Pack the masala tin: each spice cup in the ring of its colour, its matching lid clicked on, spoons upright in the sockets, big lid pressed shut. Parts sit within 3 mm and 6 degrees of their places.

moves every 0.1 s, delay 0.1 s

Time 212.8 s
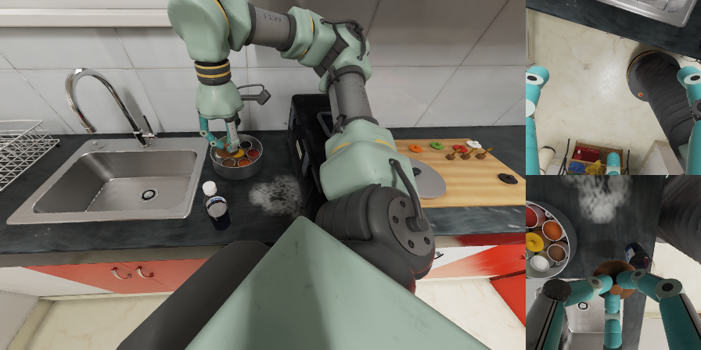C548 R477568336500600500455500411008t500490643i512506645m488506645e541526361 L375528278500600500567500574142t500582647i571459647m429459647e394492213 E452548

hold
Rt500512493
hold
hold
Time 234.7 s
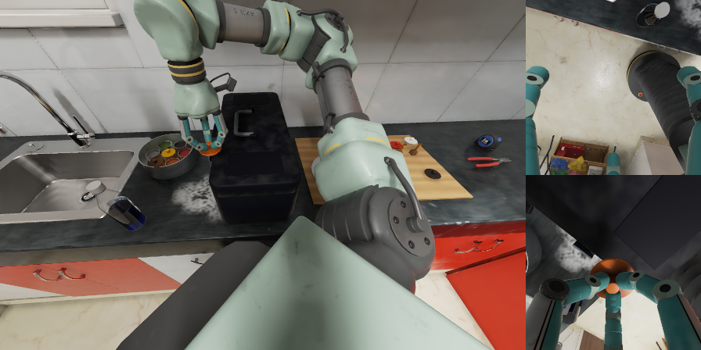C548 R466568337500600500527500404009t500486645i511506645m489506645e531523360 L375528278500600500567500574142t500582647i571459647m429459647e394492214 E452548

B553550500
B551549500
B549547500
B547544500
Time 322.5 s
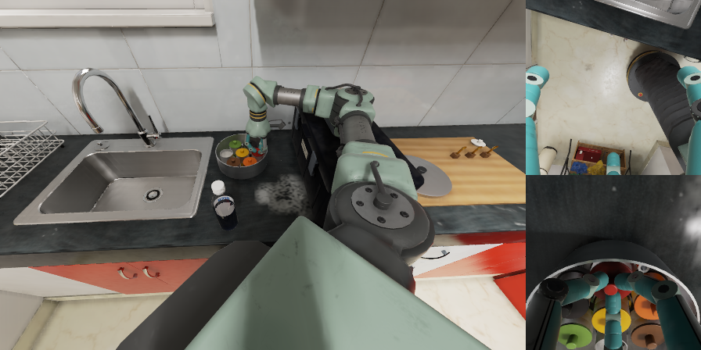C548 R495620393500600500454500411013t500484645i510506645m486508645e558558361 L375527278500600500567500574142t500582647i571459647m429459647e394492214 E452548

Rt500495500i508504500m495502500
Rt500493501i508504501m494503501
Rt500492502m493503502
Rt500493502i504503502m494503502
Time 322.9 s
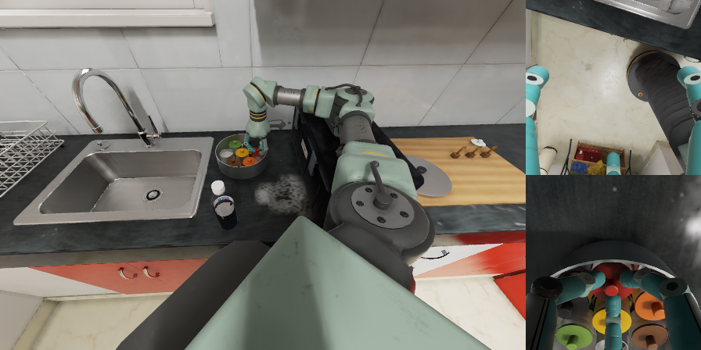C548 R495620393500600500454500411024t500479645i516509645m482510645e558558361 L375527278500600500567500574142t500582647i571459647m429459647e394492214 E452548

R500499498t500494502i504503502m495503502
R500491498t500499500i499500500m501500500
R500477498t500505499i495497498m506497498
R495461490t500510497i490494495m511494495
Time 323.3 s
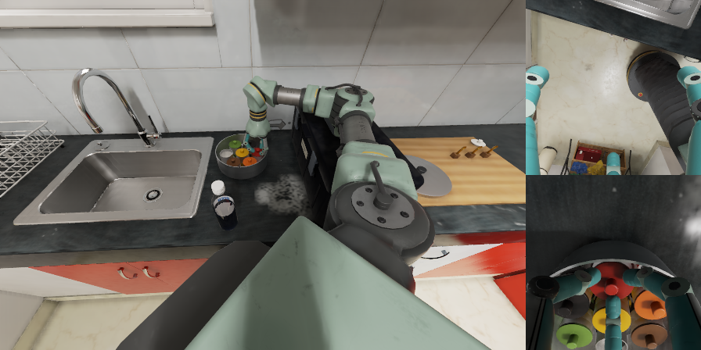C548 R495618393500600500454500411026t500477646i517510646m482511646e558557361 L375527278500600500567500574142t500582647i571459647m429459647e394492214 E452548

R489449477t500510497i489494495m511493495
R482449461500499500500t500497501i506504502m496503502
R475454449m492505504
R471461440500498499500t500493503
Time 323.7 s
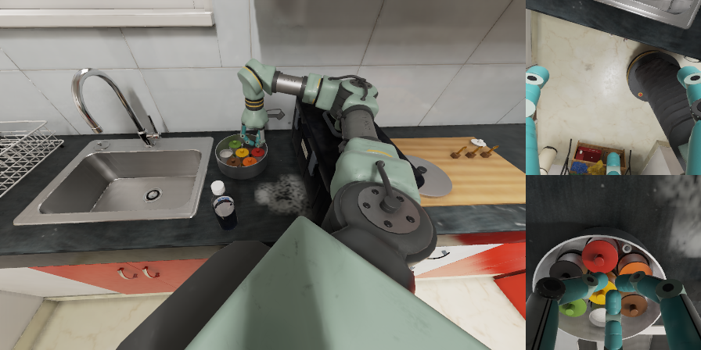C548 R490604384500600501454500411020t500480645i515509645m485509645e557552361 L375527278500600500567500574142t500582647i571459647m429459647e394492214 E452548

R469465436i504502502
R469466435499498500500
R469465435499498500500
R469463436499498500500
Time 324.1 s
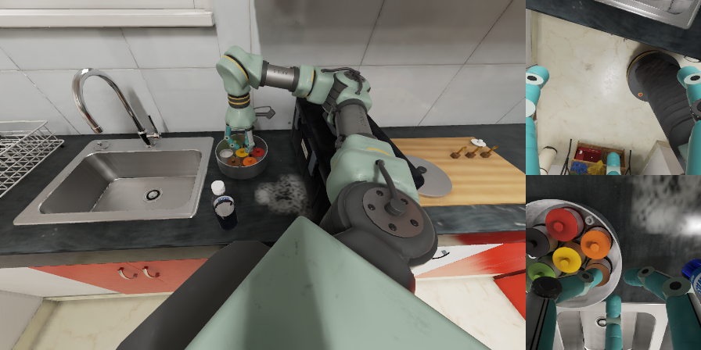C548 R480593365500600501456500410028t500478647i519511647m481511646e550548363 L375527278500600500567500574142t500582647i571459647m429459647e394492214 E452548

R470460437500498500500e457478504
R471456440500498500500
R473452443500498500500
R477454451499498500500
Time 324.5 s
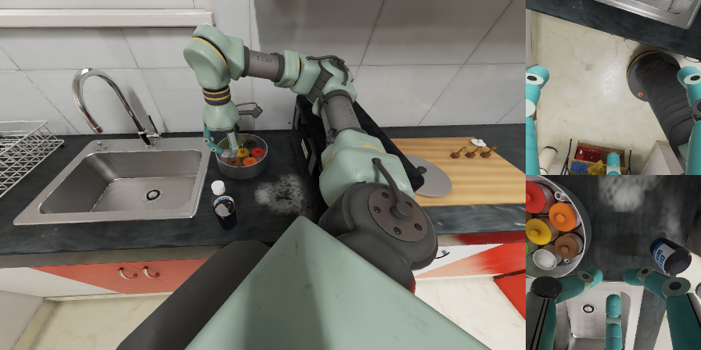C548 R471580346500600501458501409028t500477647i519511647m481511646e536541364 L375527278500600500567500574142t500582647i571459647m429459647e394492214 E452548

R482460460
R488472472
R494483484500499500500
hold
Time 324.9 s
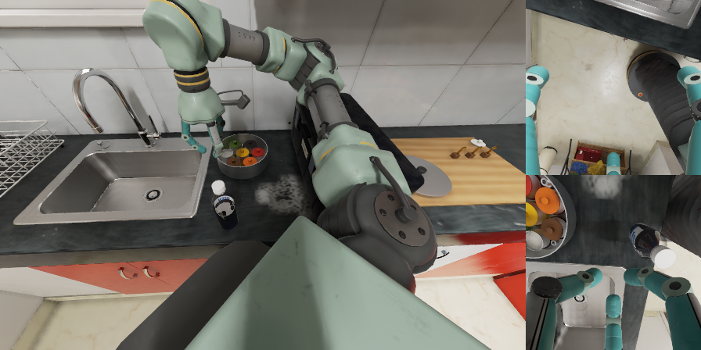C548 R466570336500600500459500409028t500477647i519511647m481511646e527534363 L375527278500600500567500574142t500582647i571459647m429459647e394492214 E452548

hold
hold
hold
B499499500
B496496500
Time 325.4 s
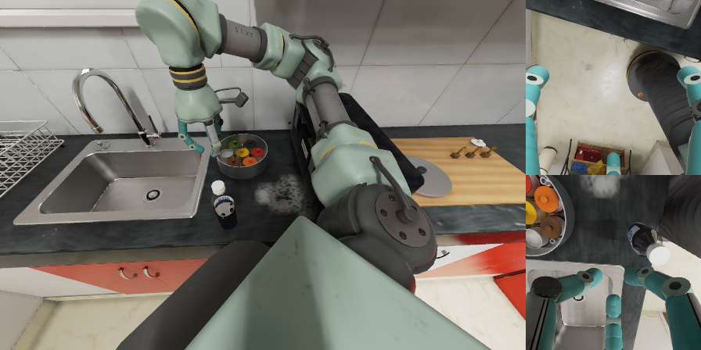C548 R466570336500600500460500408028t500477647i519511647m481511646e527534362 L375527278500600500567500574142t500582647i571459647m429459647e394492214 E452548

B491491500
B486486500
B481481500
B477477500
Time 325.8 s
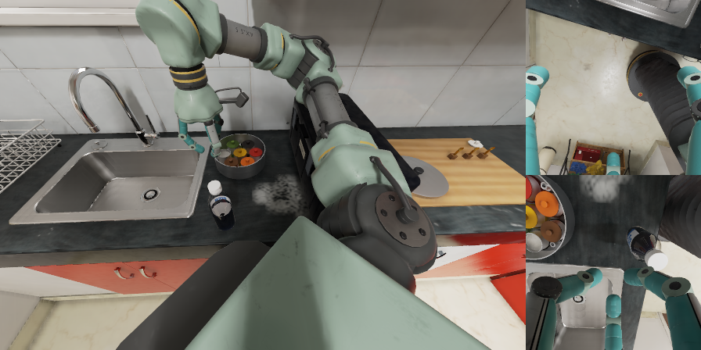C548 R467570335500600500460501408028t500477647i519511647m481511646e530534363 L375528278500600500567500574142t500582647i571459647m429459647e397492214 E452548

B472473499
R501499500 B469469499
B465465500
B462461500
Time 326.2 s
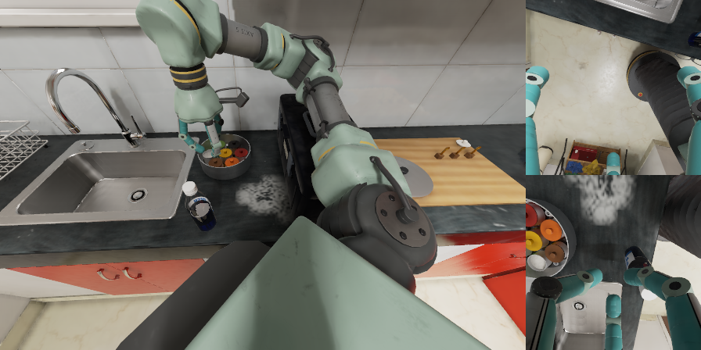C548 R466570336500600500460500408028t500477647i519511647m481511646e530534363 L375527278500600500567500574142t500582647i571459647m429459647e398492214 E452548

B458458500
B456456499
B453454499
B451451499
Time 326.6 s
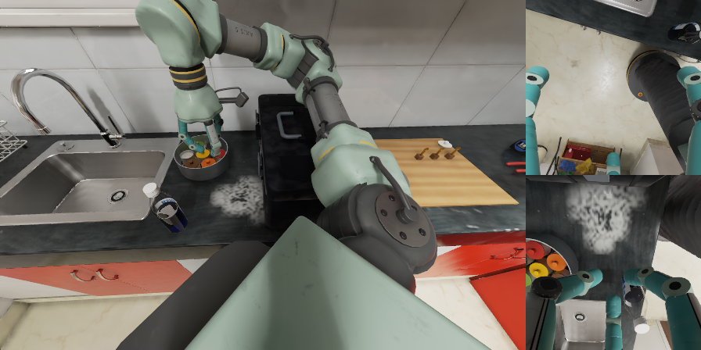C548 R466570336500600500460500408028t500477647i519511647m481511646e531534363 L375527278500600500567500574142t500582647i571459647m429459647e398492214 E452548

B450449500
B449448500
B447448500
B446447499
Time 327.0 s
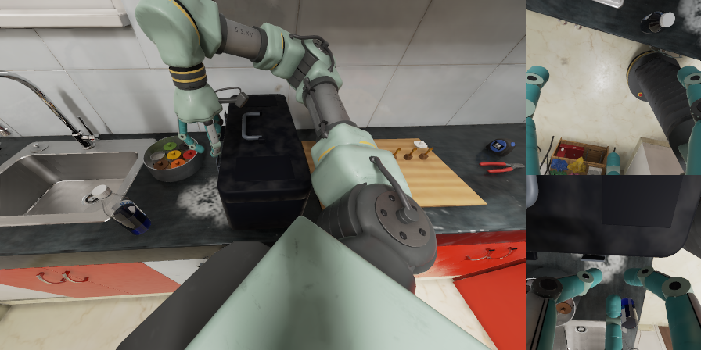C548 R466570336500600500460500408028t500477647i519511647m481511646e531534363 L375527278500600500567500574142t500582647i571459647m429459647e398492214 E452548

B447447499
B448448499
B448449500
B449449500
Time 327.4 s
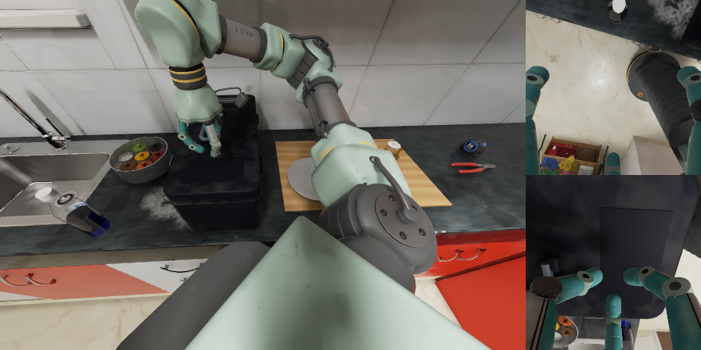C548 R466570336500600500460500408028t500477647i519511647m481511646e530534363 L375527278500600500567500574142t500582647i571459647m429459647e398492214 E452548

B451451500
B453453499
B455456499
B458458499
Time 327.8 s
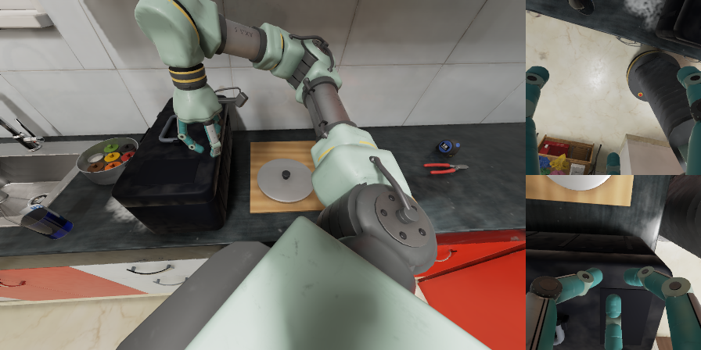C548 R466570336500600500460500408028t500477647i519511647m481511646e529534363 L375527278500600500567500574142t500582647i571459647m429459647e397492214 E452548

B462461500
B465465500
B469469500
B473473500
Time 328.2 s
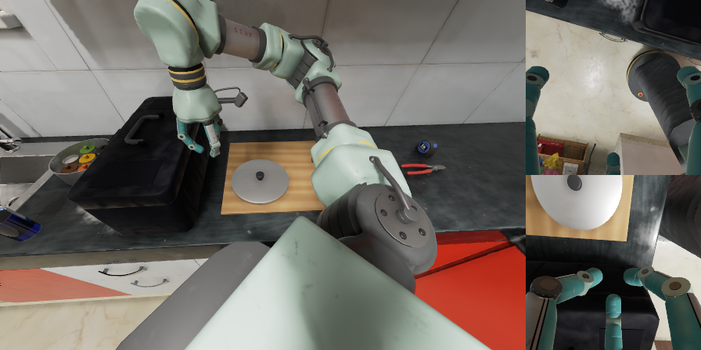C548 R466570336500600500460500408028t500477647i519511647m481511646e528534362 L375527278500600500567500574142t500582647i571459647m429459647e395492214 E452548

B477477500
B481481499
B486486500
B490491500
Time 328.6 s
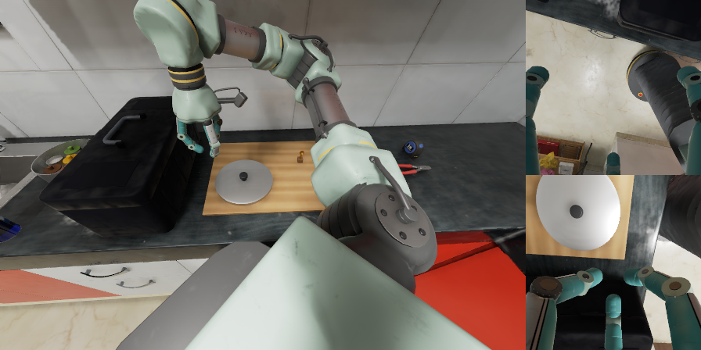C548 R465570336500600500460500408028t500477647i519511647m481511646e526534363 L374527278500600500567500574142t500582647i571459647m429459647e394492214 E452548

B495495500
hold
hold
hold
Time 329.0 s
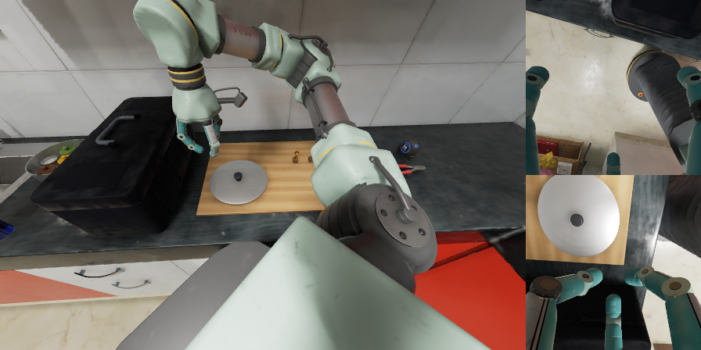C548 R465570336500600500460500408028t500477647i519511647m481511646e526534362 L374527278500600500567500574142t500582647i571459647m429459647e394492214 E452548

hold
hold
hold
hold
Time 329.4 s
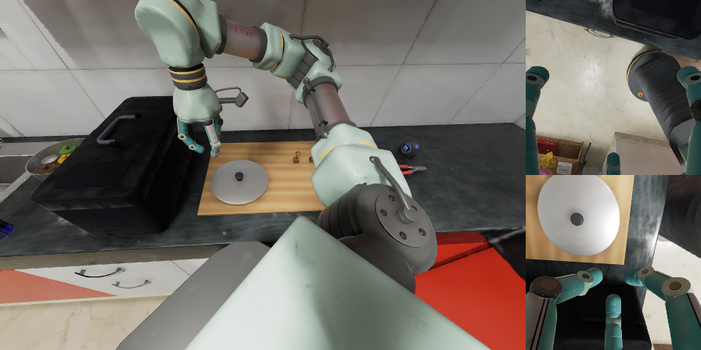C548 R466570336500600500460500408028t500477647i519511647m481511646e527534362 L375527278500600500567500574142t500582647i571459647m429459647e394492214 E452548

hold
R501500500
R510506505
R520514511500499500500
